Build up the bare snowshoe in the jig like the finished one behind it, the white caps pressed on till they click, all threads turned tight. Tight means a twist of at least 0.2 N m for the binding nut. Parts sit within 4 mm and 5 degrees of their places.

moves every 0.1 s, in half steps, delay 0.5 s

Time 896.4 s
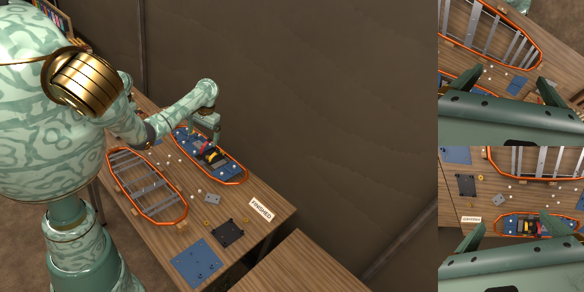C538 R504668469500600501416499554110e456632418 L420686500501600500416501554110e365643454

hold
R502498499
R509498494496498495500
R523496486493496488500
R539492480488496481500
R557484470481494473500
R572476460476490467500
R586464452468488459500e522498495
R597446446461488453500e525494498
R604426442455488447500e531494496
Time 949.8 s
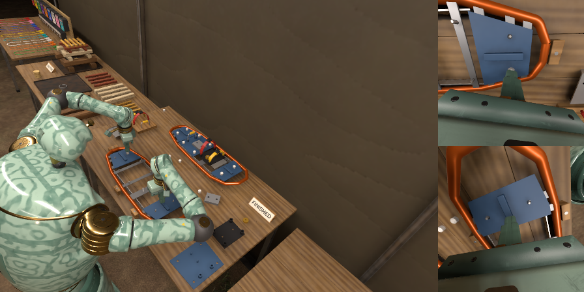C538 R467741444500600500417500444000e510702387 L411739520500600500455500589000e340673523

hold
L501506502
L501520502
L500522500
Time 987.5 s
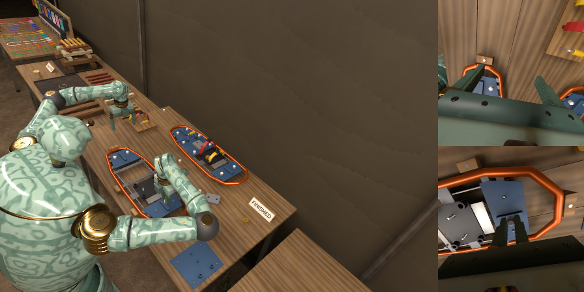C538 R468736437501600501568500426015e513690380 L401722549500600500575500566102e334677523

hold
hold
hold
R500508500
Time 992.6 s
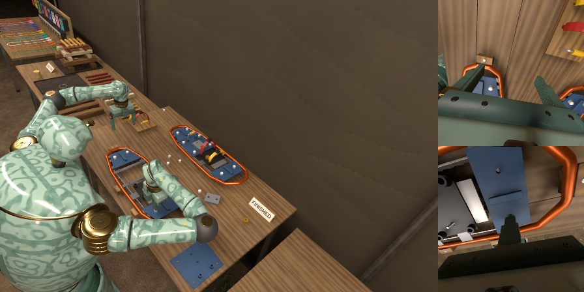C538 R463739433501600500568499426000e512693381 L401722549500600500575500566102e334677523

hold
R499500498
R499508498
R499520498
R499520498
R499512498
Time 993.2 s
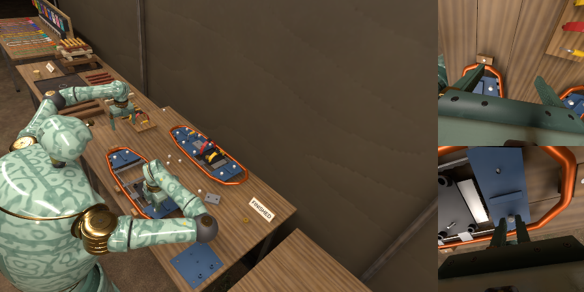C538 R463739433501600500568499426027e512693381 L401722549500600500575500566102e334677523

hold
hold
R500498500
R500498500500500500473
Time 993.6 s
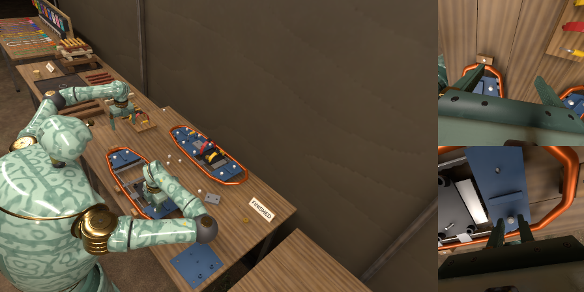C538 R463742433501600500568499426027e512694381 L401722549500600500575500566102e334677523

hold
hold
hold
R499498498
R499494498
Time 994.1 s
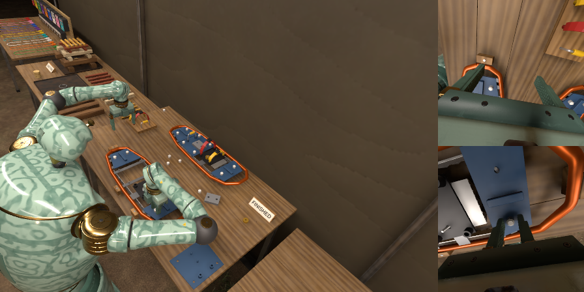C538 R463743433501600500568499426027e512695381 L401722549500600500575500566102e334677523

R499492498
hold
hold
hold
R499494498
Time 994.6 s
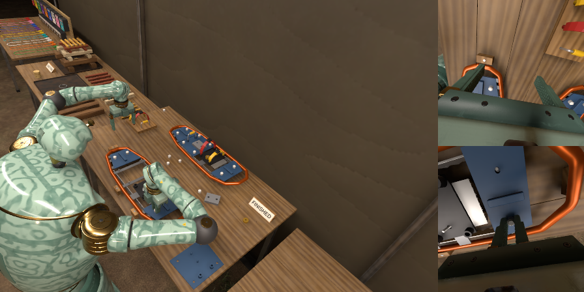C538 R463743433501600500568499426015e512694381 L401722549500600500575500566102e334677523

R499492498
hold
hold
hold
R499496498500500500540
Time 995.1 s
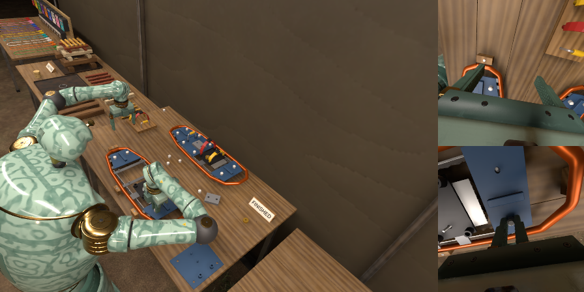C538 R463742433501600500568499426015e512694381 L401722549500600500575500566102e334677523

R499496498500500500540
R498498501500500500534
hold
hold
R499500498
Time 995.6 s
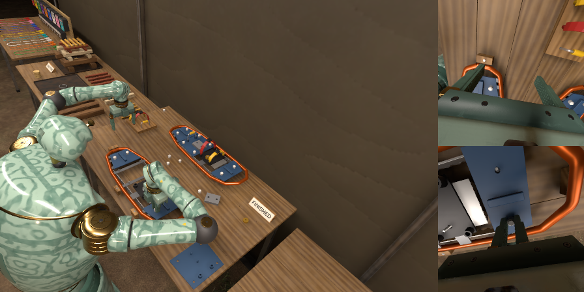C538 R463741433501600500568499426017e512694381 L401722549500600500575500566102e334677523

R502490495
R507474491
R518462480
R533460465
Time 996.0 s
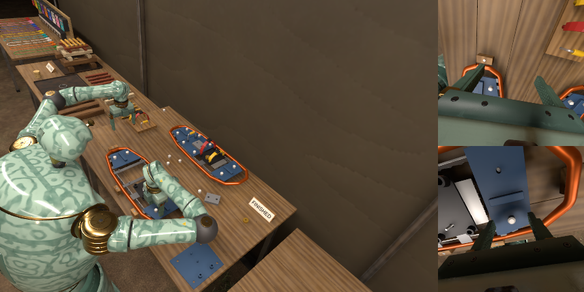C538 R463741433501600500568499426066e512694381 L401722549500600500575500566102e334677523

R548470448
R560484436
R566496430
R569498426500500500500
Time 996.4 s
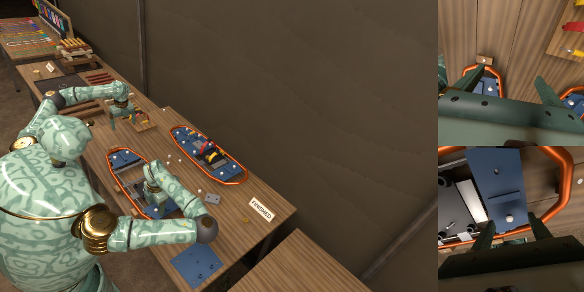C538 R465737431501600500568499426066e513691378 L401722549500600500575500566102e334677523

R569500426
R569500426
R567508427
R565520430
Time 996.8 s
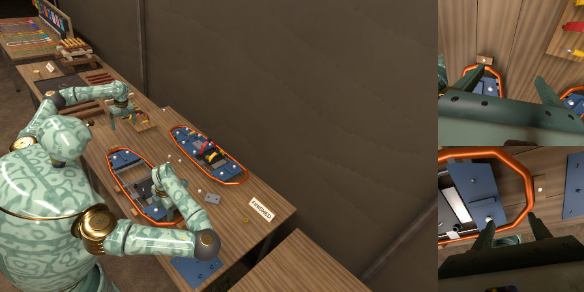C538 R477733419500600500568500426066e513688357 L401722549500600500575500566102e334677523

R563536433
R560548436
R551548445
R537538459
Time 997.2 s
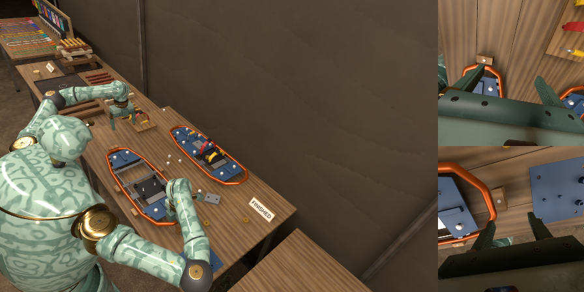C538 R492734404500600500568500426066e506687333 L401722549500600500575500566102e334677523

R524524475
R511510489
hold
hold
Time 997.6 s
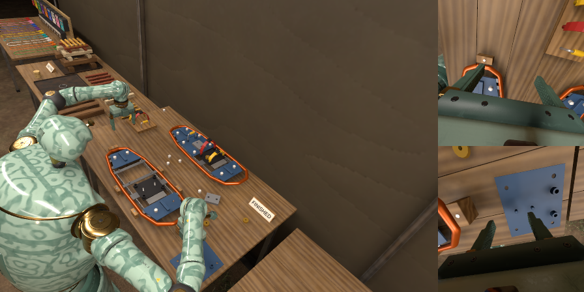C538 R504743391500600500568500426066e497687319 L401722549500600500575500566102e334677523

hold
hold
R498500501
hold
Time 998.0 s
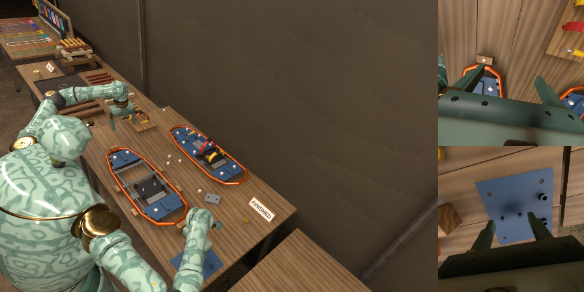C538 R508746388500600500568500426066e495686316 L401722549500600500575500566102e334677523

R500500500
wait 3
R497510499
R497522497
R498524496501500502500
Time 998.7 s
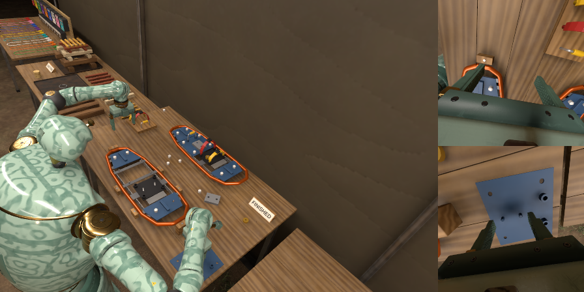C538 R508746388500600500568500426066e495687317 L401722549500600500575500566102e334677523

R499520498
R500510500
hold
hold
hold
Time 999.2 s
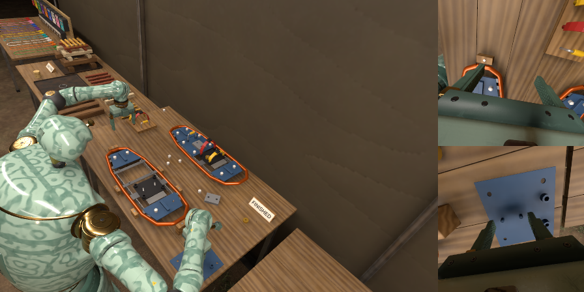C538 R507749388500600500568500426066e495687316 L401722549500600500575500566102e334677523

R499500498500500500460
R499500498500500500460
R500500500500500500460
R500498500500500500490
R498488501500498500490
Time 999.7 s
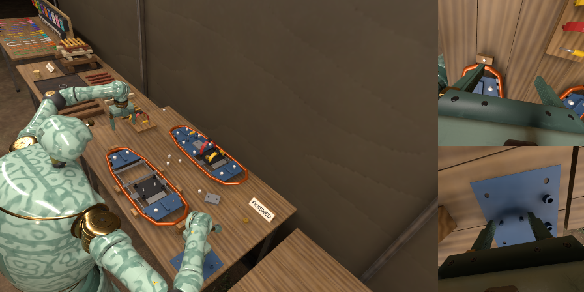C538 R507751388499600500568501426066e495687317 L401722549500600500575500566102e334677523

R496468502500496500490
R491446510500490500500
R480430525500478500500
R467426541500462500500
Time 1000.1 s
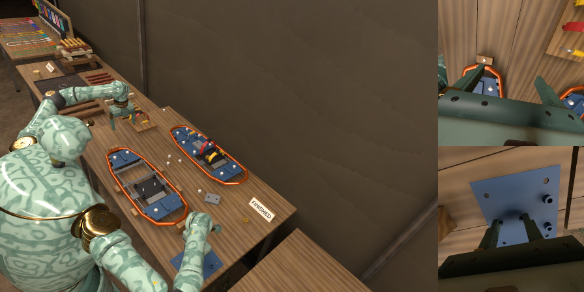C538 R507751388499600500568501426047e495687317 L401722549500600500575500566102e334677523

R456428557500448500500
R446446569500436500500
R437472580500426500500e553498593
R433492585500422500500e549492605
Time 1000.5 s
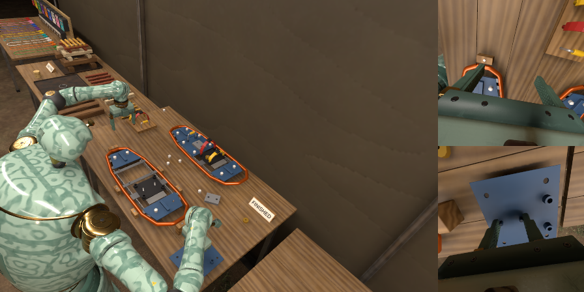C538 R505741390500600500574501432047e496686318 L401722549500600500575500566102e334677523

R432498588500420500500e543494616
R430500589501420502500
R430500589501418502500
R430500589501418502500
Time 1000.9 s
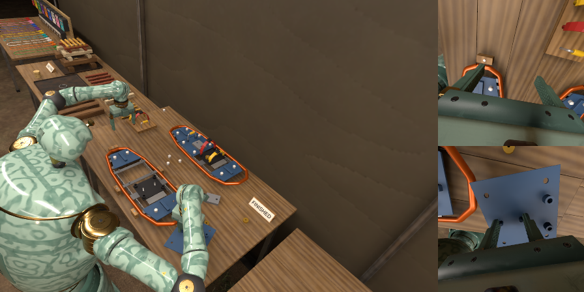C538 R494730404500600500596500472047e506687333 L401722549500600500575500566102e334677523

R432500588501420502500
R432500588501420502500
R432502588503420501500
R431502591503418501500
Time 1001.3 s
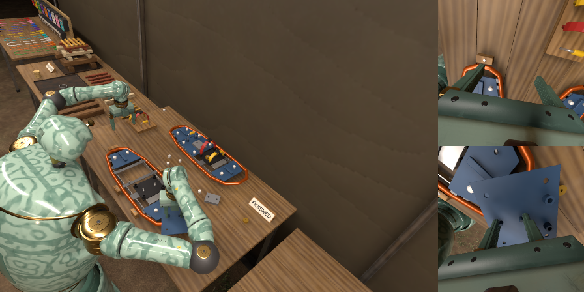C538 R480730423500600499595500530047e513685359 L401722549500600500575500566102e334677523

R430504589501420502500
R432504588501420502500
R432504588503418501500
R433504590503418501500
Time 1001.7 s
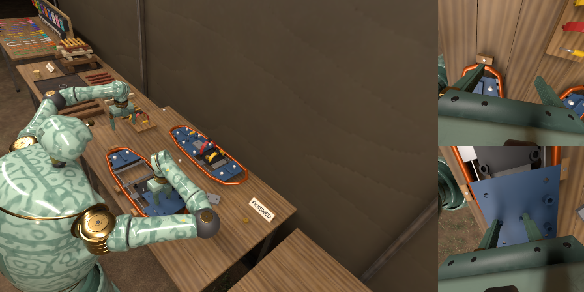C538 R465730441500600499562501579047e511682386 L401722549500600500575500566102e334677523

R433504590503420501500
R431504591503420501500
R433506590503420501500
R444516575503434501500
